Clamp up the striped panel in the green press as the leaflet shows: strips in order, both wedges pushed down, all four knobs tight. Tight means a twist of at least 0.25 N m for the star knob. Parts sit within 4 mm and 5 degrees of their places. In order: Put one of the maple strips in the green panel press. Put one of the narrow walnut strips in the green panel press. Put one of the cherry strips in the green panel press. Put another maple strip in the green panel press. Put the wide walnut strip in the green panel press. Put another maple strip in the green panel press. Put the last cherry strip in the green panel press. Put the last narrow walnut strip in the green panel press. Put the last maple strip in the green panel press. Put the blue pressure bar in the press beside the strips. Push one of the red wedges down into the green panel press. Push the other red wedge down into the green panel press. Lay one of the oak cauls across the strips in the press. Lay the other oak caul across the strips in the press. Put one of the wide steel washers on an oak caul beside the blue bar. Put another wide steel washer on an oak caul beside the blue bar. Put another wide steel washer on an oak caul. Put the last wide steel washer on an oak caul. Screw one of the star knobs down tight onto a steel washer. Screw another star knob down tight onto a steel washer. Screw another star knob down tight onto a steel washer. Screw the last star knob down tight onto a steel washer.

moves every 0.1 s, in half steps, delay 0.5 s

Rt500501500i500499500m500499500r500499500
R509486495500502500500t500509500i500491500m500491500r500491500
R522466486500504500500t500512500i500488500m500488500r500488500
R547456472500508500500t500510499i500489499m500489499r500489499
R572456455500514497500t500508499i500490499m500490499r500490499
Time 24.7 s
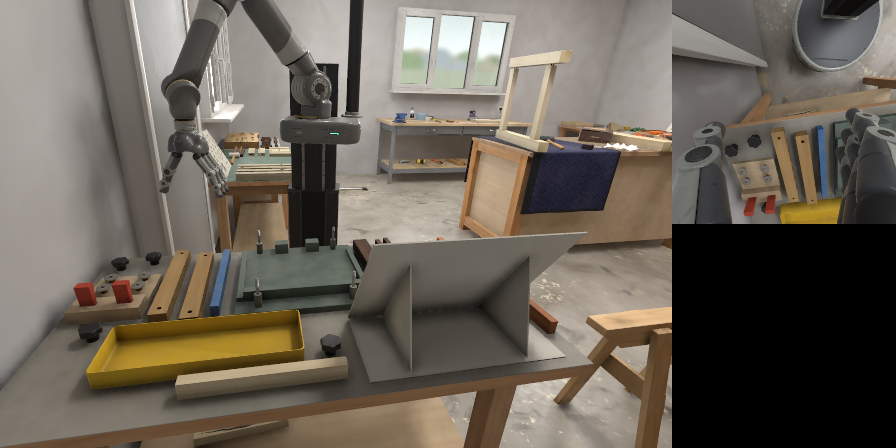C522 R392578508500600500600500498152t500408676i530590678m500590678r470590678e428429553

R587456444500516497500t500507500i500489500m500489500r500489500
R590456442500516497500t500507500i500488500m500488500r500488500
R593456442500518497500t500507500i500488500m500488500r500488500
R593456442500518497500t500508499i500488500m500488500r500488500
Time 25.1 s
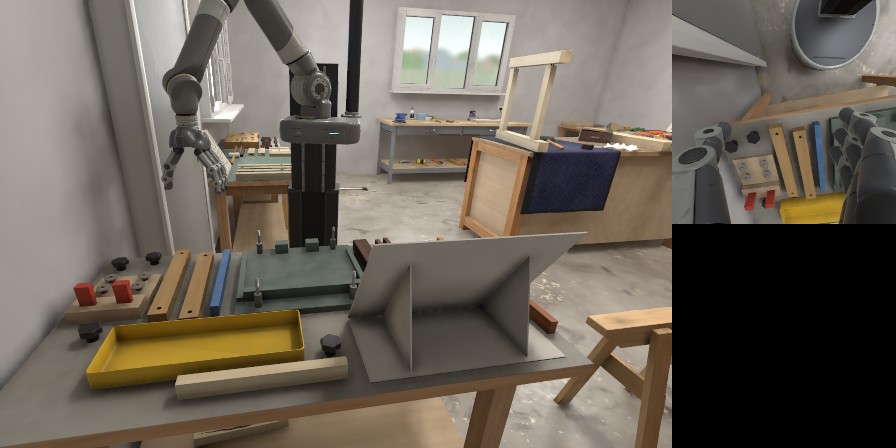C522 R399571503500600500600500493133t500420676i530576678m500576678r470576678e433425554

R590456442500516497500t500508499i500488500m500488500r500488500
R590456442500516497500t500509500i500488500m500488500r500488500
R593456442500518497500t500510500i500488500m500488500r500488500
R593456442500518497500t500511500i500488500m500488500r500488500
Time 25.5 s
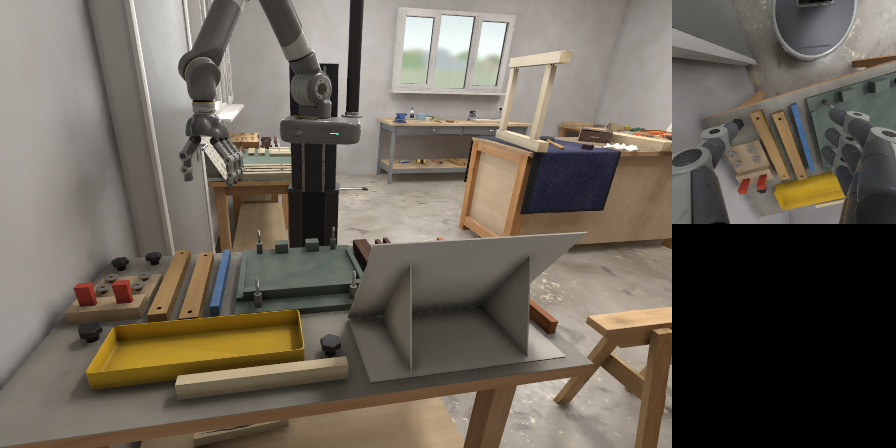C522 R417562491501600499598499481113t500427676i530563678m500563678r470563678e446420552

R593458442499516496500t500511500i500488500m500488500r500488500
R591456440497516497500t500511500i500488500m500488500r500488500
R585458445499516499500t500511500i500488500m500488500r500488500
R575464452500514497500t500512500i500488500m500488500r500488500
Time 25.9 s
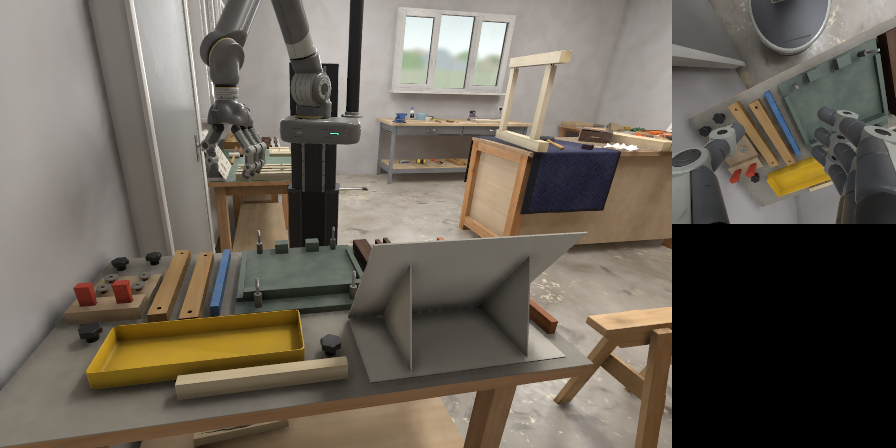C522 R441551477503600499594497466085t500438676i530547678m500547678r470547678e456418551

R551476468500510497500t500512500i500490500m500490500r500490500
R521490487499504499500t500512500i500495500m500495500r500495500
R501498499t500512500i500496500m500496500r500496500
Rt500512500i500498500m500498500r500498500
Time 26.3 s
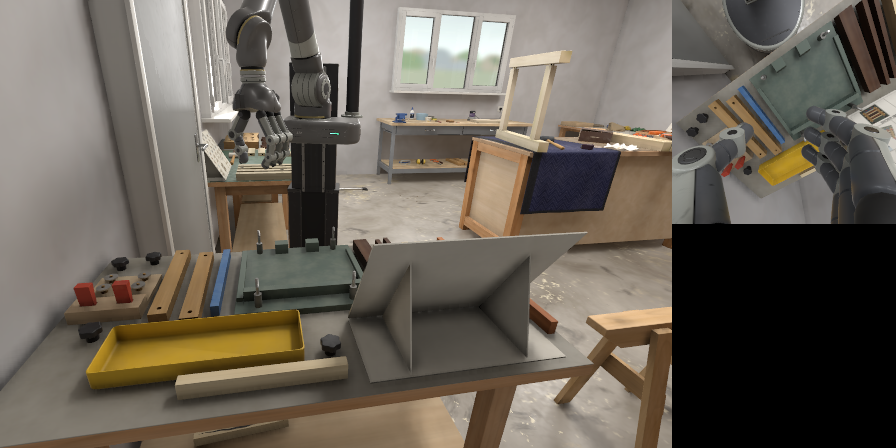C522 R458542466503600498589496455061t500449676i530534678m500534678r470534678e463417548

Rt500502500
Rt500507498i500495499m500495499r500495499
Rt500506500i500499500m500499500r500499500 B500500502
Rt500505500i500501500m500501500r500501500 B501500510
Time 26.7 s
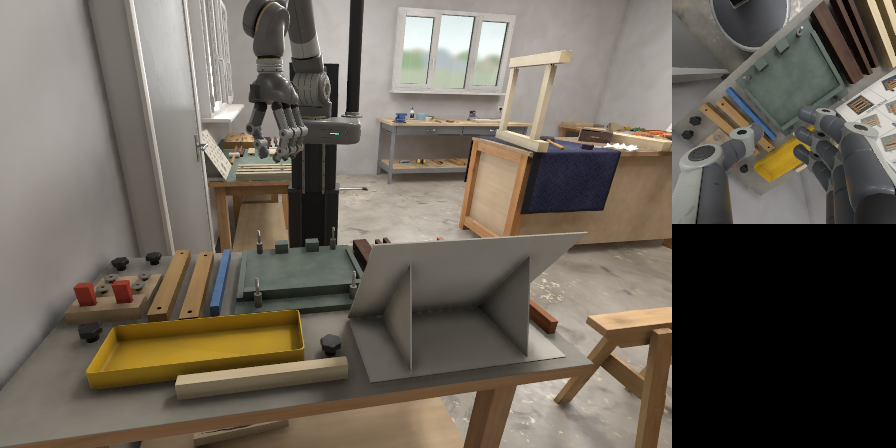C522 R465539461504600498587495451039t500463676i530525678m500525678r470525678e465418547

Rt500501500i500501500m500501500r500501500 B503500522
Rt500502500i500501500m500501500r500501500 B505500534
R504502499i500501500m500501500r500501500 B507500544
B508500553
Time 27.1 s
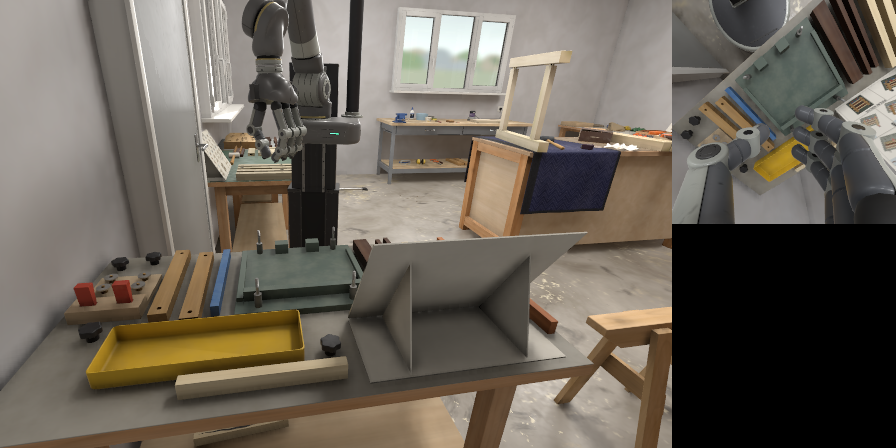C522 R466539461505600497587495452026t500472676i530522678m500522678r470522678e465417547

B508500561
B509501568
R501498501 B510501573
B511501574
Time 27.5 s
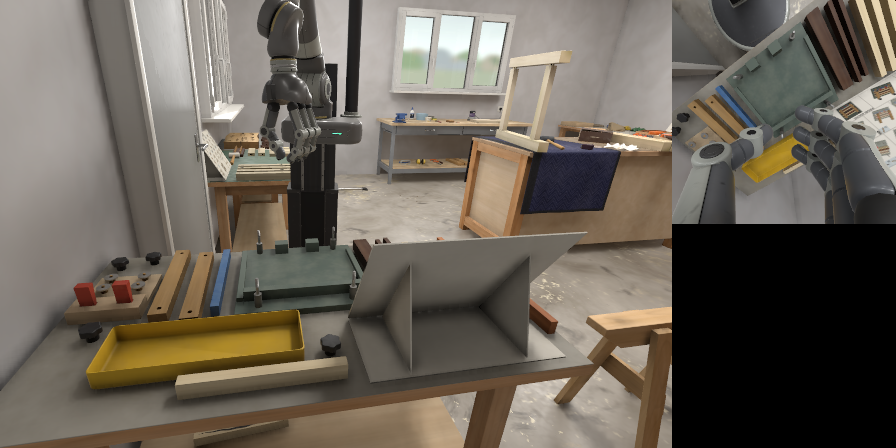C522 R483539458505600498592495462026t500474676i530523678m500523678r470523678e471418544

B511501574
R500500500 B510501573
B510501570
B509501564
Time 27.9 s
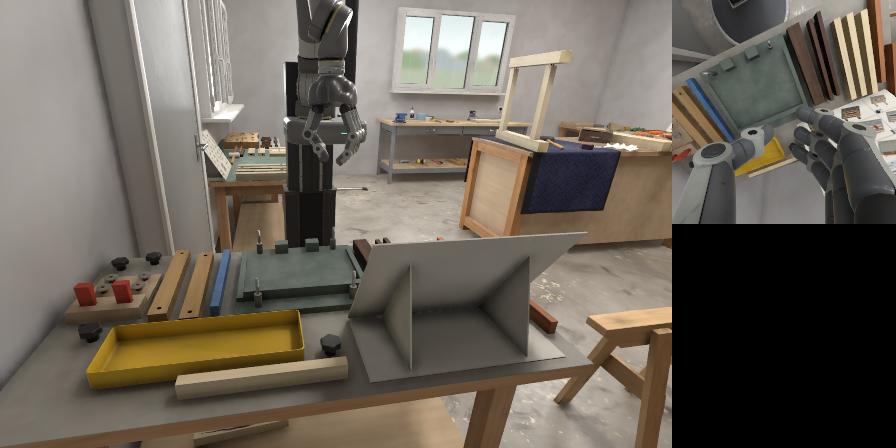C522 R514539458505600499598495483026t500475676i530524678m500524678r470524678e483418539

B508501557
B507500549
B506500539
B504500528
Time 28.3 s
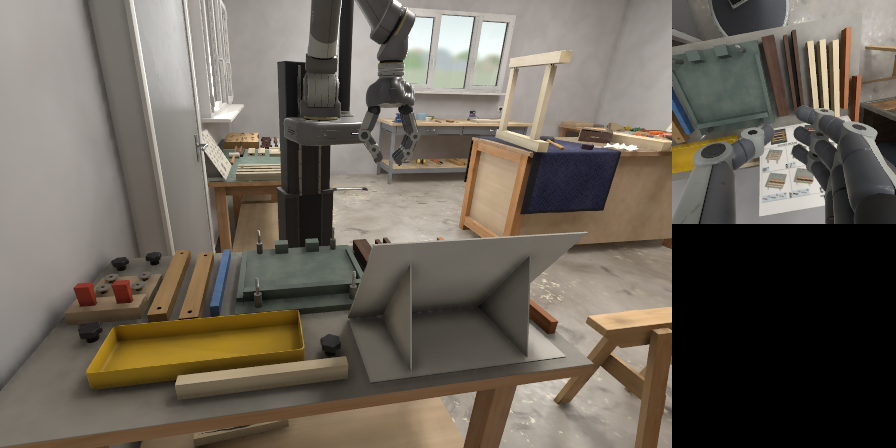C522 R546539466505600500600495505026t500475676i530524678m500524678r470524678e498418538

R497500500 B502500517
R496500498
hold
R499500499
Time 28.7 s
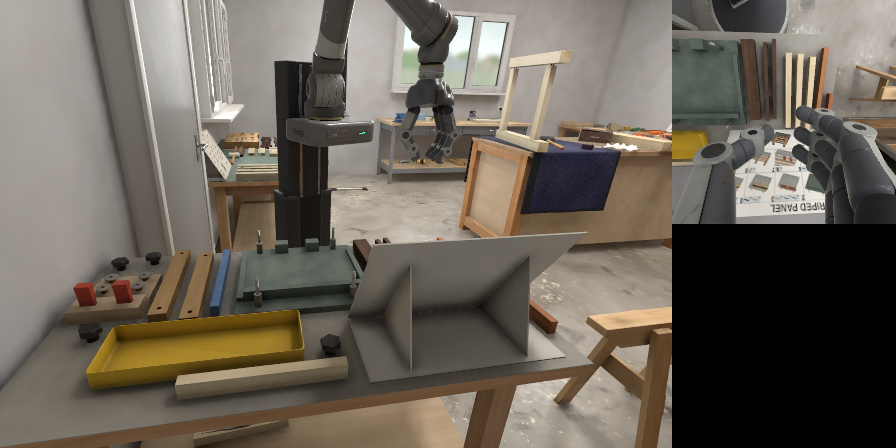C522 R565539473505600501598495519026t500475676i530524678m500524678r470524678e508418538

hold
hold
hold
hold
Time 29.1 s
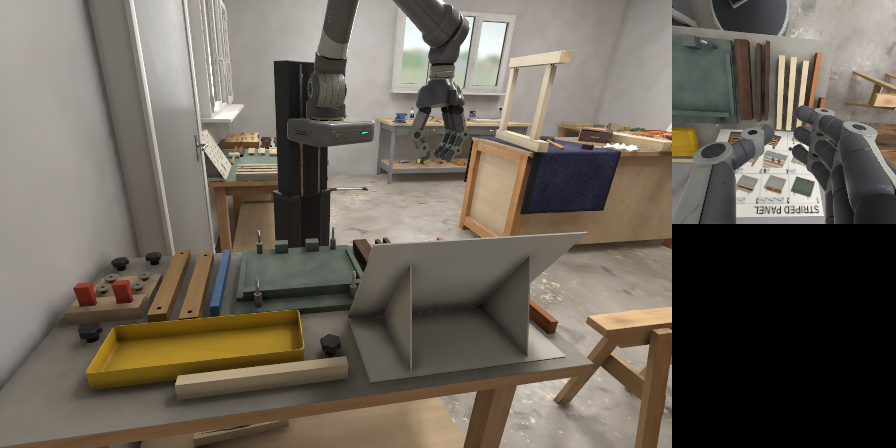C522 R567539475505600501598495521026t500475676i530524678m500524678r470524678e510418539

R500506500
R500514500e500516500
R500524500e499526501
R500530500e500534503
R500538500e500538500
R500546500e500542497
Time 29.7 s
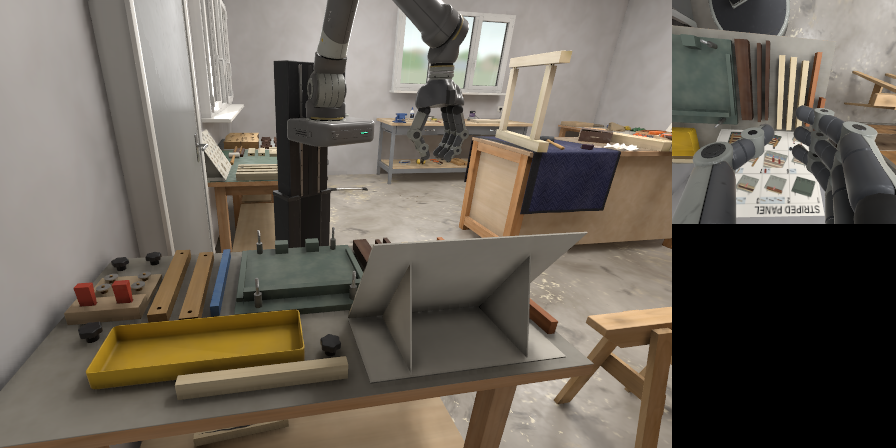C522 R567539474505600501598495521026t500475676i530524678m500524678r470524678e510418538

R500550500e502542496
R500548500e503542497
R500540500e500540500
R500538500e499538501
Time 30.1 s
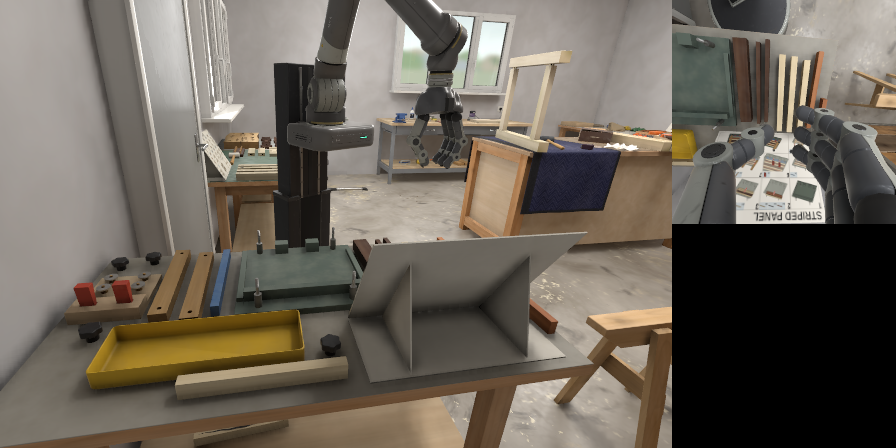C522 R567545474505600501598495521026t500475676i530524678m500524678r470524678e510425538

R500540500e500538500
R500538500e500538500
R500534500e499538501
R500536500e499538501
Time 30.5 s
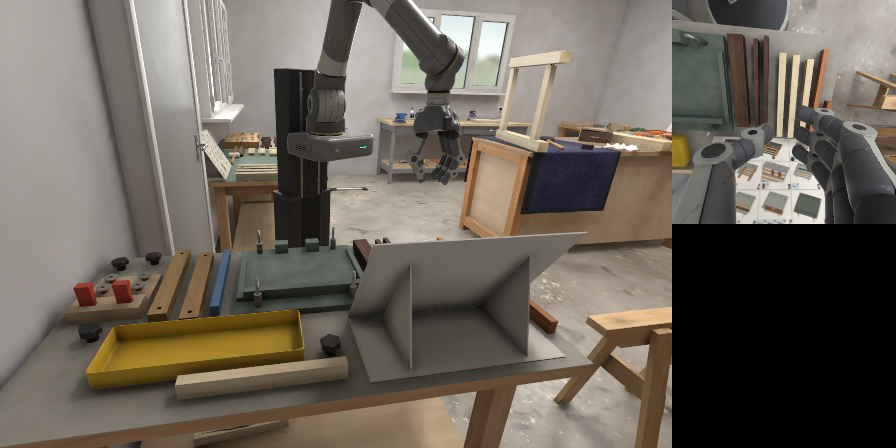C522 R567556474505600501598495521026t500475676i530524678m500524678r470524678e511434538

R499538501e500540500
R500538500e500540503
R500540500e501540501
R500542500e501540499
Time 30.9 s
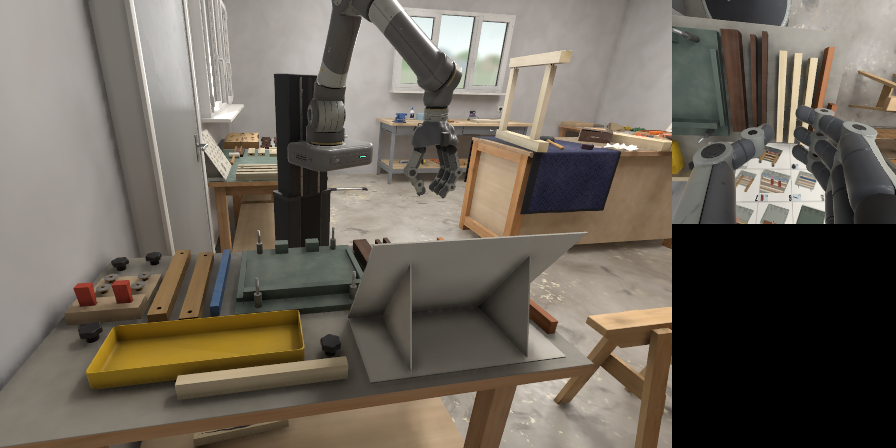C522 R567565474505600501598495521026t500475676i530524678m500524678r470524678e510443538

R500540500e499540499
R500540500e500540500
R500538500e500540503
R500540500e500540500
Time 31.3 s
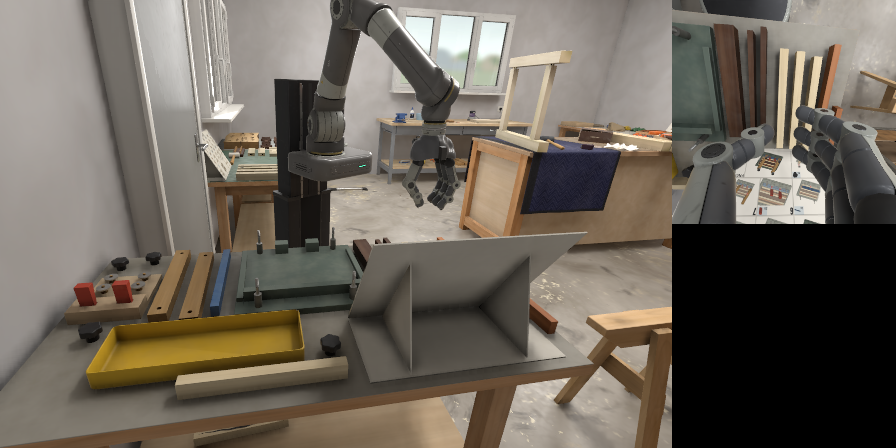C522 R567574474505600501598495521026t500475676i530524678m500524678r470524678e510452538

R500540500e500540500
R500538500e499540501
R500540500e500540500
R499540501e500540500
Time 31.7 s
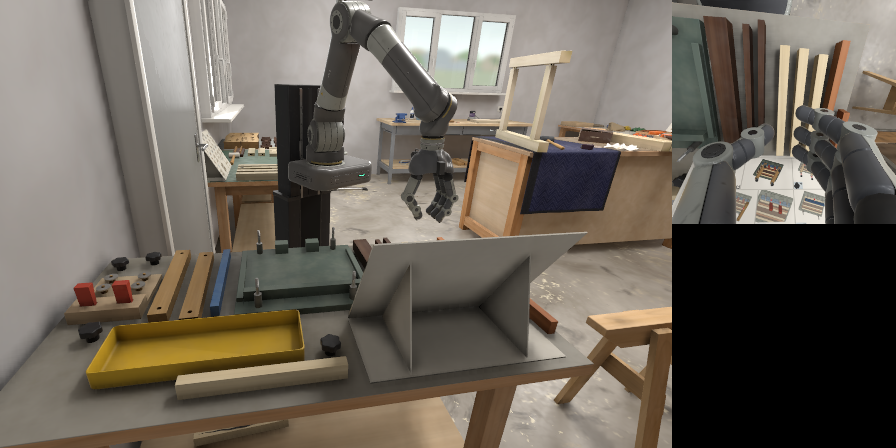C522 R567583475505600501598495521026t500475676i530524678m500524678r470524678e511461538

R500540500e500540500
R500538500e500540500
R500536500e499538501
R500530500e498536504
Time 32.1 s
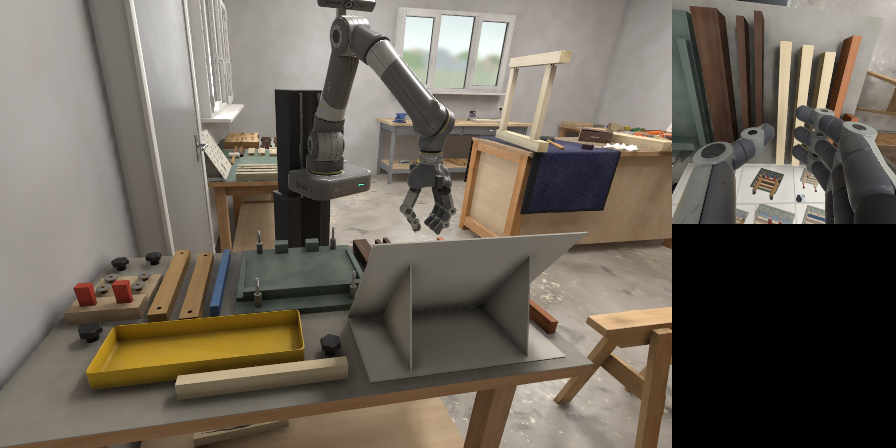C522 R567592474505600501598495521026t500475676i530524678m500524678r470524678e510470538

R500522500e497530505
R500514500e500518503
Re500506500
hold
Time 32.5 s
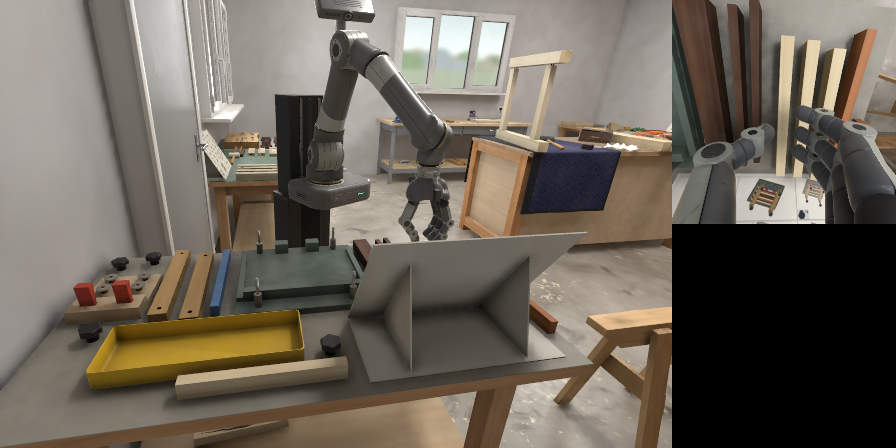C522 R567602475505600501598495521026t500475676i530524678m500524678r470524678e510479538

hold
R500506500
R500522500
R501540499
